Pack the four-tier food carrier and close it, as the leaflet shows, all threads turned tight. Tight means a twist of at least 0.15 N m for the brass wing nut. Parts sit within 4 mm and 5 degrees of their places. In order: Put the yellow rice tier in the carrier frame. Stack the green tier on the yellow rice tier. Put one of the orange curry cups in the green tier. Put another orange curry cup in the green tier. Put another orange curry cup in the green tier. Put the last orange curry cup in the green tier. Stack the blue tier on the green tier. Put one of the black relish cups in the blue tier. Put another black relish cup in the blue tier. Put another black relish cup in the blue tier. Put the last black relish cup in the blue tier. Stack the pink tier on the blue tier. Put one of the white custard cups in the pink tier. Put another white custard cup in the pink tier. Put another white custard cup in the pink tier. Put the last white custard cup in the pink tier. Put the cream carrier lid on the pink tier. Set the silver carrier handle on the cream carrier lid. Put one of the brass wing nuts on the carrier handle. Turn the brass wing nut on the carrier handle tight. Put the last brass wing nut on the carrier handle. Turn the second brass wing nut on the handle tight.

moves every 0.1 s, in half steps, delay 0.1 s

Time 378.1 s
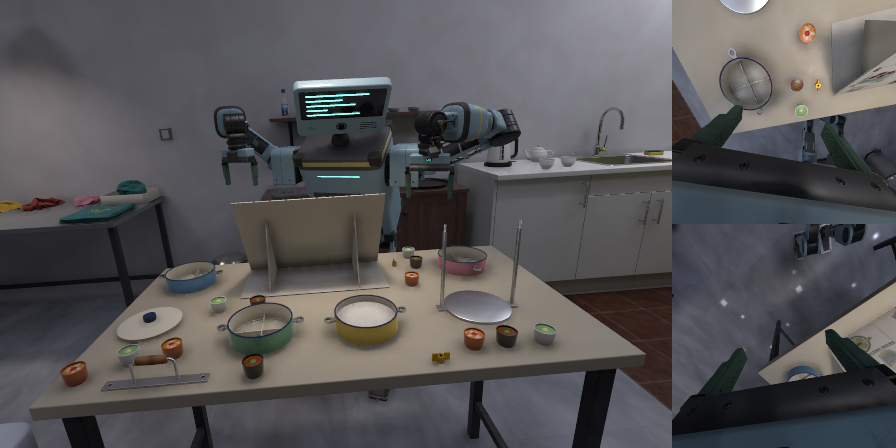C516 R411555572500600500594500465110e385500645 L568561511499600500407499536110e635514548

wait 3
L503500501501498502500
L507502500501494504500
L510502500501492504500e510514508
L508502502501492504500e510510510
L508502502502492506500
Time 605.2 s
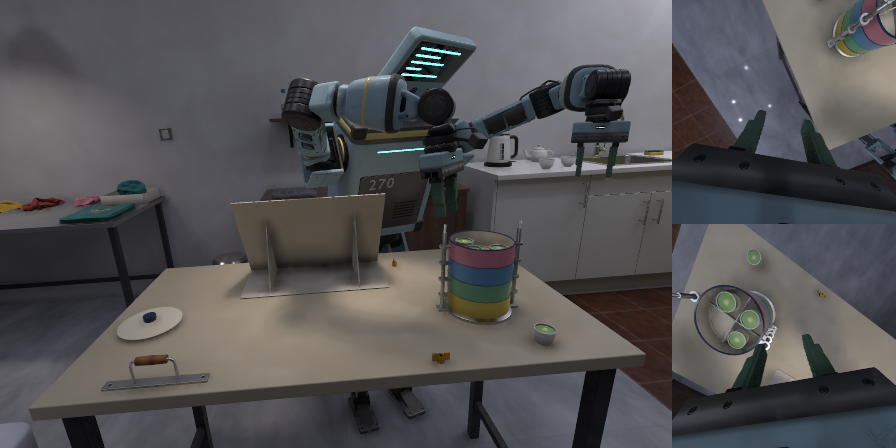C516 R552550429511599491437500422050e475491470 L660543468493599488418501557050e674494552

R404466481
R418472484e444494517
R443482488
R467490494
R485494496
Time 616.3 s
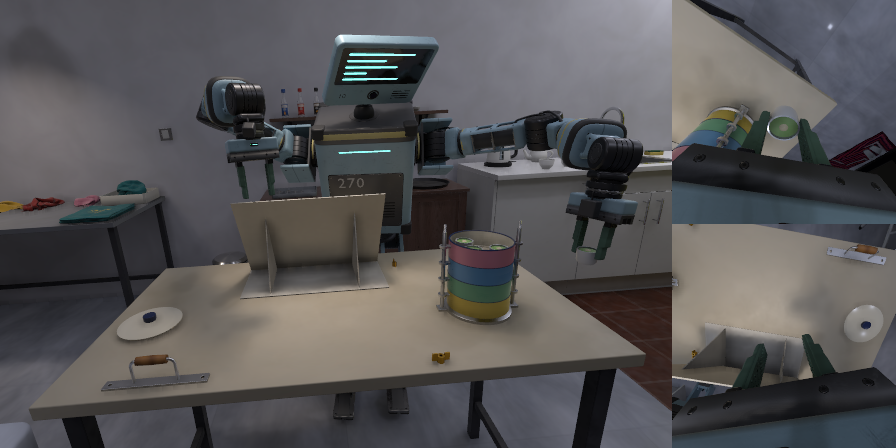C516 R456543447508599488413501452050e410491519 L639579434488599495542500409039e648516515

B508475550
B506481539
B503488523
hold
hold
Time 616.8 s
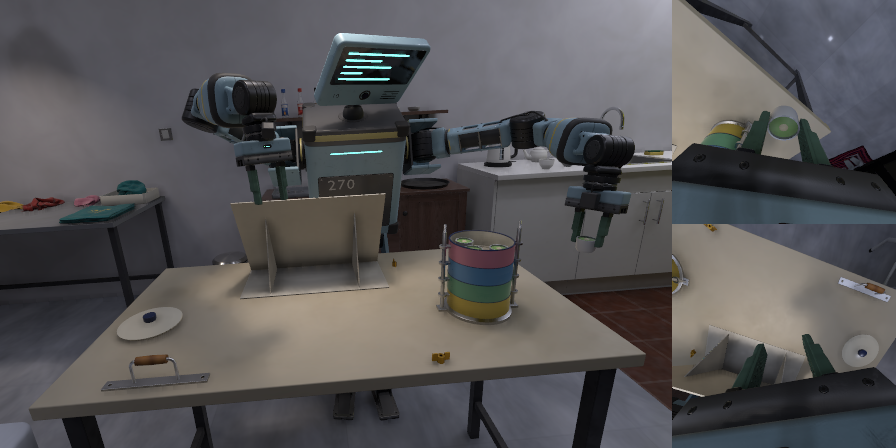C516 R464543438509599490419501441050e410491503 L647579447488599493553500415039e647516528

hold
hold
hold
hold
hold
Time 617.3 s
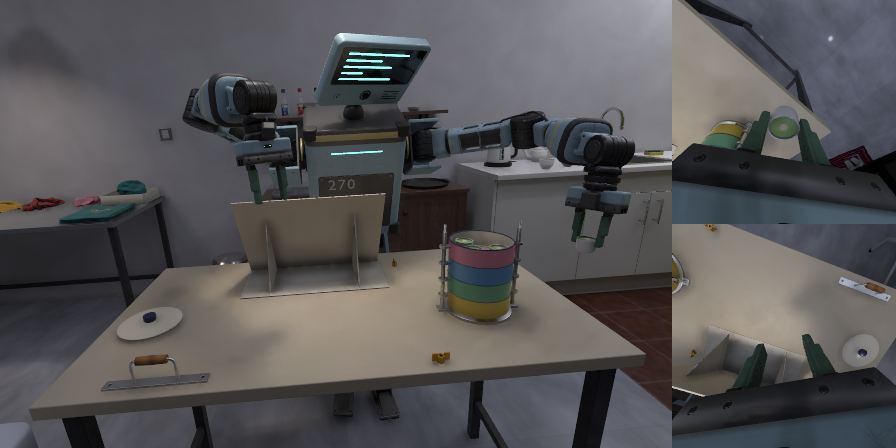C516 R464543438509599489419501441050e410491504 L647579447488599493553500415039e647516528

hold
L495494506500506500500
L488488514500516500500
L479478522500532500500
L470472531500548500500
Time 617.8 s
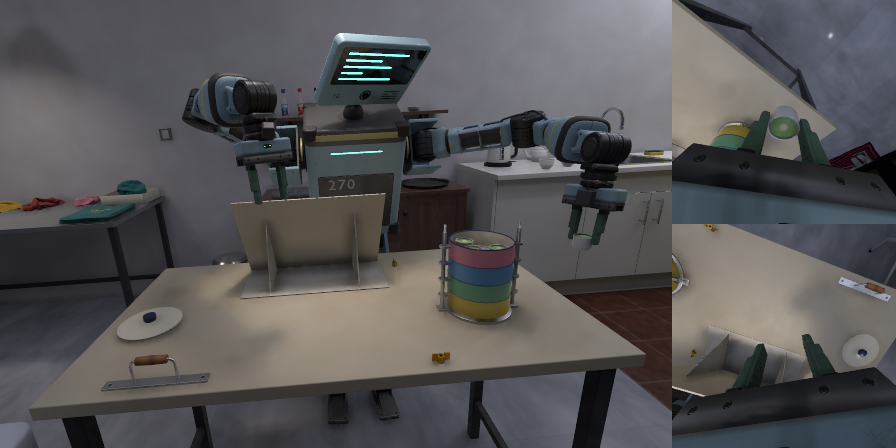C516 R464543438509599489419501441050e410491504 L644577450488599495541500409039e648515530

L462466536500562500500
L453464538501574502500e507488514
L452466533501580502500e498484508
L452470529500580500500e498488501
L452474526502580499500e495488496
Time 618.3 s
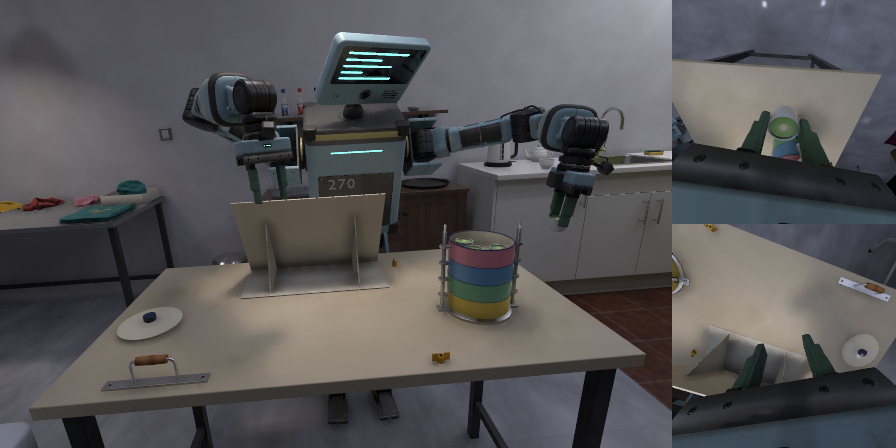C516 R464543438509599490419501441050e410491504 L632568459487599504474500404039e650512534

L453472520500580500500
L451476517501582502500
L451484514501580502500
L451482507500580500500e485486481
L449484504500580500500e480484475
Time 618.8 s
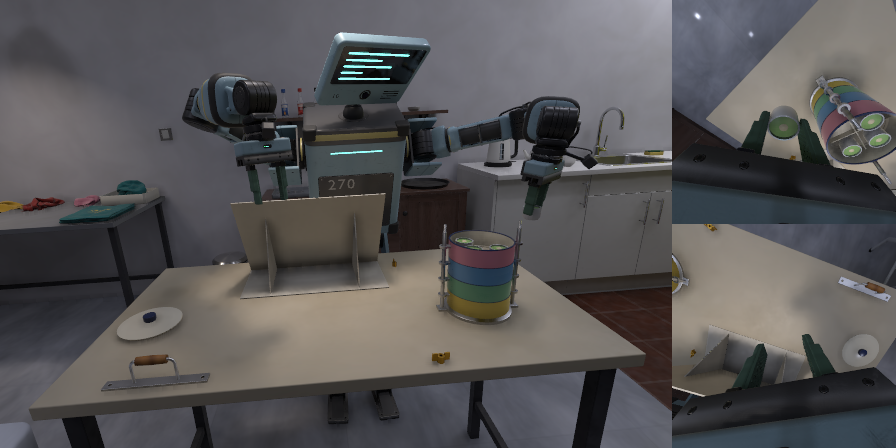C516 R464543438509599489419501441050e410491504 L618562463493599512414500450039e647509530

L448488499500580500500e478488472
L448492495500580500500e477492470
L446494489500580500500e469488463
L444498483501580502500
L444504476501580502500
